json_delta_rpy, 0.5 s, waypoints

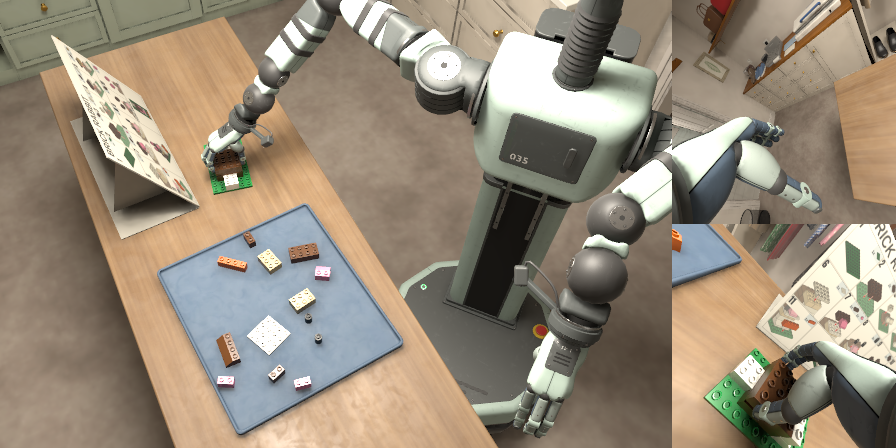R 150 -675 48, 2 1 -100, 64 -77 1, 57, tips 14 3 104, 20 73 105, 5 72 105, -9 36 47. L 570 96 390, 0 0 -100, -100 0 0, 81, tips 13 10 103, 18 -89 104, 3 -89 105, -11 -90 102. Base. Camera 996 -12 1280, -53 -23 -82, -41 91 0

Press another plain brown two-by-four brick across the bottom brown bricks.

{"right": {"position": {"x": -1.9, "y": 1.0, "z": -6.5}, "rotation": {"roll": 0.7, "pitch": 1.0, "yaw": 0.0}, "grip": 0.53, "thumb": {"thumb_x": 1.1, "thumb_y": 37.7, "thumb_z": -6.9}, "index": {"index_x": -0.7, "index_y": -18.5, "index_z": -1.8}, "middle": {"middle_x": -0.4, "middle_y": -18.4, "middle_z": -2.8}, "ring": {"ring_x": 0.0, "ring_y": 0.0, "ring_z": -0.1}}, "left": {"position": {"x": 0.9, "y": -4.0, "z": 0.4}, "rotation": {"roll": 0.2, "pitch": 0.0, "yaw": 0.0}}, "base": {"forward": -0.1, "left": 0.0, "turn_left": 0.0}}
